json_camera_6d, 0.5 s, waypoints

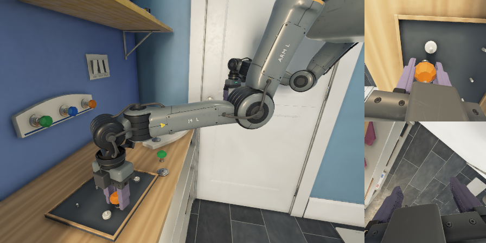R 310 -142 1094, -2 94 35, 83 -18 53, 94. L -178 217 478, -2 93 35, -90 -17 39, 37. Base. Camera 405, 2 -94 -35
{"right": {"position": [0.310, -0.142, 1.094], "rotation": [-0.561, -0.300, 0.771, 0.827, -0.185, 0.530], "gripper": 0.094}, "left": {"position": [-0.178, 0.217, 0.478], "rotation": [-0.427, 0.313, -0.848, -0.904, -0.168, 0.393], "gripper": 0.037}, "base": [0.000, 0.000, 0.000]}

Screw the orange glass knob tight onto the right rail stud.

{"right": {"position": [0.310, -0.142, 1.094], "rotation": [-0.561, -0.300, 0.771, 0.827, -0.184, 0.530], "gripper": 0.094}, "left": {"position": [-0.175, 0.184, 0.497], "rotation": [-0.397, 0.318, -0.861, -0.918, -0.151, 0.368], "gripper": 0.027}, "base": [0.000, 0.000, 0.000]}
